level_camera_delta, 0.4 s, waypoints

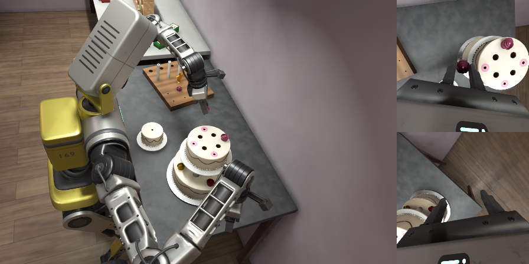R 213 793 385, 14 99 -3, -26 0 -97, 80. L 136 771 813, 34 94 -1, -4 0 -100, 29. Base. Camera 1062, 11 74 66, 99 -14 0

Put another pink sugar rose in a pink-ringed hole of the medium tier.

L528481351500526500498 B500500500
